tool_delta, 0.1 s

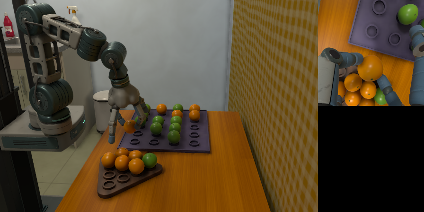R -117 455 973, 11 98 17, 84 0 -55, 42, tips 0 -32 157, 97 0 156, 0 29 157, -102 0 153. Base. Camera 580, -1 37 93, 100 3 0

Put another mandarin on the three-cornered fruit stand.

R447513487499504502485t500505498i501500500m500492497r504500502 B500500500
